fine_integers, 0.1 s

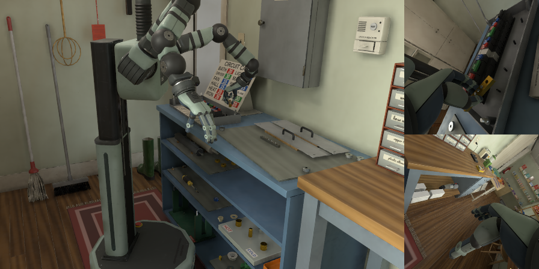R 343 -537 247, 0 0 -100, 77 -64 0, 81, tips 13 -10 103, 18 89 104, 3 90 105, -11 90 102. L 399 391 105, -5 4 -100, 100 5 -5, 9, tips 12 -26 105, 20 -48 105, 6 -47 106, -8 -36 47. Base. Camera 439 -1436 566, -9 94 -33, 99 10 1
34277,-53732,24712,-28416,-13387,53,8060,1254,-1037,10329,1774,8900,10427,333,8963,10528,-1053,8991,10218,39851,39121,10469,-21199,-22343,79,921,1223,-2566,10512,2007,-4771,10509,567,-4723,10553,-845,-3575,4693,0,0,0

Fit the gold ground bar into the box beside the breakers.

34277,-53720,24750,-28420,-13385,50,8060,1251,-1032,10330,1776,8896,10428,329,8961,10529,-1056,8988,10219,37856,42793,9464,-17666,-25012,125,51,1260,-4077,10082,1896,-4261,10334,487,-3931,10159,-843,-3579,4686,3,-1,1
